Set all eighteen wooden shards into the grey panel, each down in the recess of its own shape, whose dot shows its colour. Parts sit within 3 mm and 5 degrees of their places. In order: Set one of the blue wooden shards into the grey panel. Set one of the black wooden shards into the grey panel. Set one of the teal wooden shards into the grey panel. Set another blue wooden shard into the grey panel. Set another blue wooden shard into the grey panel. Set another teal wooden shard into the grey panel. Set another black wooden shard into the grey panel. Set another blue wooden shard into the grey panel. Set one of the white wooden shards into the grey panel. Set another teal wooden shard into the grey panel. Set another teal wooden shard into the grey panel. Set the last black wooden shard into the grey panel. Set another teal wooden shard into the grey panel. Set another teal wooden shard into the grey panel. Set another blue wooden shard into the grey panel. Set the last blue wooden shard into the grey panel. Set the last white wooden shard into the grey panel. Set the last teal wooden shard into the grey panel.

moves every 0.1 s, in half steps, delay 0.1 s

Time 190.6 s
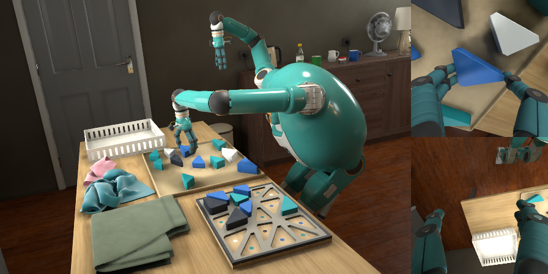C520 R512576723500600500516500401126t500425646i512574647m488574647e567553760 L464650625501600500434501576078t500550646i512454647m488456647e506586563

L500466500i500506500e502472501
L500462500e502476501
L500468500
L500480500
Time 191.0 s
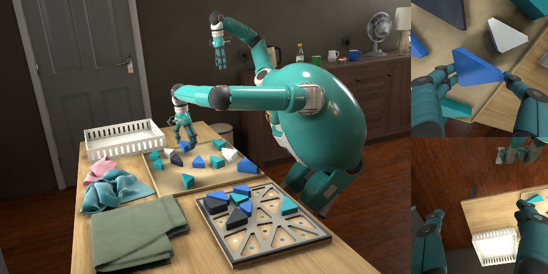C520 R512575723500600500516500401126t500425646i512574647m488574647e566553760 L464643625501600500434500575078t500551646i512454647m488457646e506581563

hold
hold
hold
L503494495500496500500
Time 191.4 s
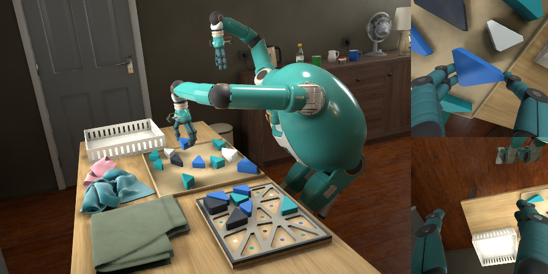C520 R512576723500600500516500401126t500425646i512574647m488574647e566553760 L464641625501600500434500575078t500551646i512454647m488457646e506581564

L508486484500490500500
L521484460500478500500
L534488434500464500500
L547494411500452500500
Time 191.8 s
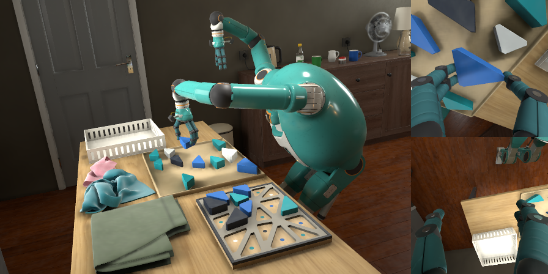C520 R512576723500600500516500401126t500425646i512574647m488574647e567553760 L467639621501600500428500569078t500551646i512454647m488457646e508579558

L555498394500442500500
L558500388500438498500
L559500385500438498500
L560500383500436498500e576486398
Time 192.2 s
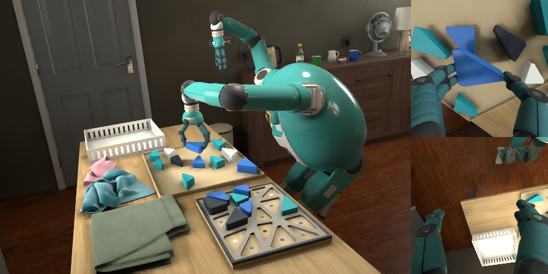C520 R512576723500600500516500401126t500425646i512574647m488574647e567553760 L479638596500600500404500529078t500551646i512454647m488457646e521576529

L560500383500436498500e584486406
L559498385500438498500e593488414
L559500385500438498500e602490420
L559500385500436498500
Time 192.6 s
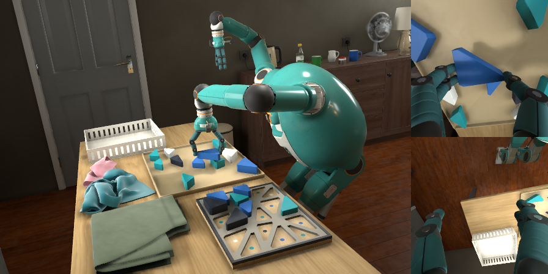C520 R512576723500600500516500401126t500425646i512574647m488574647e566553760 L493638571500600500402500481078t500551646i512454647m488457646e542573509

L559500385500438498500
L559500385500438498500
L559500385500438498500
L559500387500438498500
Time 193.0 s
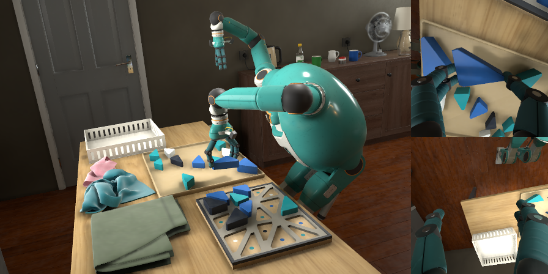C520 R512576723500600500516500401126t500425646i512574647m488574647e567553760 L506638545500600501422500437078t500551646i512454647m488457646e568573498

L559500385498438500500
L559498385498438500500
L559498385500438498500
L559500385500438498500e588500508
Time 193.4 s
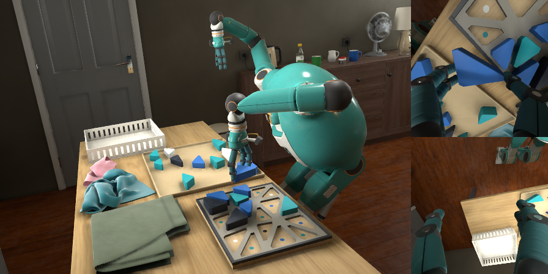C520 R512575723500600500516500401126t500425646i512574647m488574647e567553760 L519638520500600501460500408078t500551646i512454647m488457646e593572497

L559502387498438499500e578504510
L552502399498444500500e562502512
L545504413500452500500e546498512
L531510441500468498500e524498507
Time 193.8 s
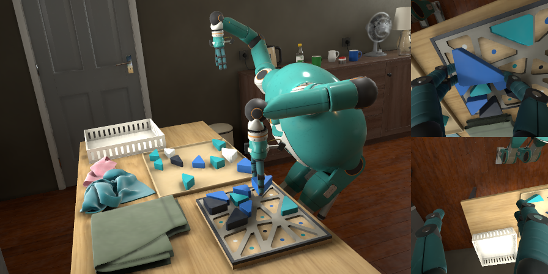C520 R512575723500600500516500401126t500425646i512574647m488574647e566553760 L530638499500600500499500400078t500551646i512454647m488457646e605572499

L517518467498484499500
L507520486498492500500
L501520498
L498514500
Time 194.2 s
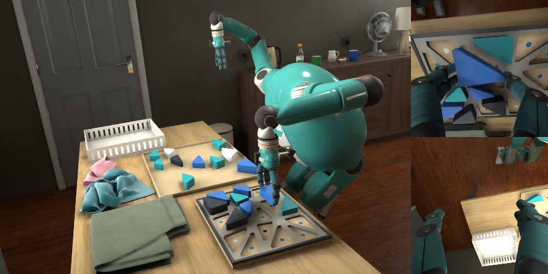C520 R512576723500600500516500401126t500425646i512574647m488574647e567553760 L535642490500600500516500401078t500551646i512454647m488457646e608572500

L500506500
L500502500
hold
hold
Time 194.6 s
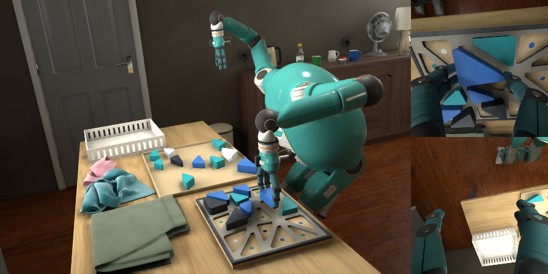C520 R512576723500600500516500401126t500425646i512574647m488574647e567553760 L535644490500600500516500401078t500551646i512454647m488457646e608572500

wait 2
L500504500
L500508502500502500500
L500510502
L500510500
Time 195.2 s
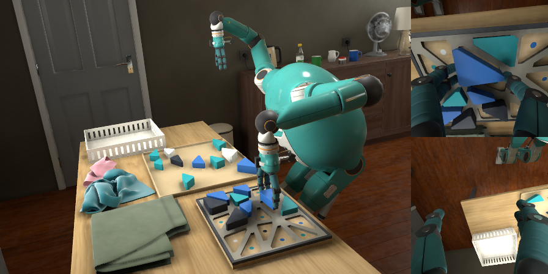C520 R512576723500600500516500401126t500425646i512574647m488574647e567553760 L535645491500600500515500401078t500551646i512454647m488457646e608572500

L500512500
L500512500
L500510500
L500510500
